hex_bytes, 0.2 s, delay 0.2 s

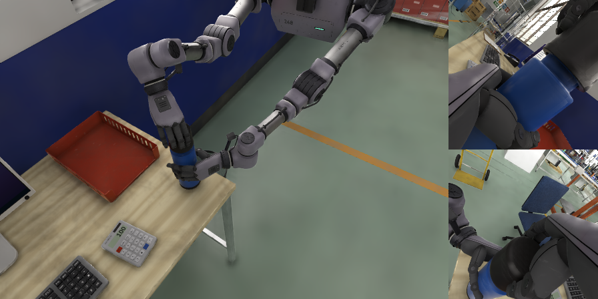R -171 655 595, 0 100 1, 45 1 -89, 64, tips 13 10 125, 24 89 125, 5 89 125, -14 80 122, -35 80 110. L -192 779 603, -91 3 41, 42 7 91, 57, tips 15 -14 123, 25 -94 127, 5 -77 125, -14 -82 122, -37 -87 109. Camera 1656, -4 78 63, 100 6 0

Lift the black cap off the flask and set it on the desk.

7F98067F78008008007CF8008008008008008008008008008008008008008008008008008008008008008FC8008008008008008008007F57F47FE84C800800800800
